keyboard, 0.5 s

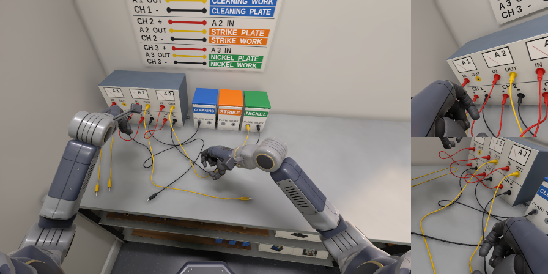R 7 488 309, -39 91 -14, -52 -10 85, 10, tips 17 29 107, 18 65 108, 6 44 74, -10 40 66, -21 40 59. L -287 406 452, 7 92 39, 49 31 -82, 10, tips 18 -29 107, 18 -65 108, 6 -44 74, -10 -40 66, -21 -39 60. Base. Head 0 46. Camera 582, 0 72 70, 100 0 0

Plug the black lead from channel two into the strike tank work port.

R> a117 f38 s22 k6 q7 L> d9 r11 s75 i7 e23 j8 x1
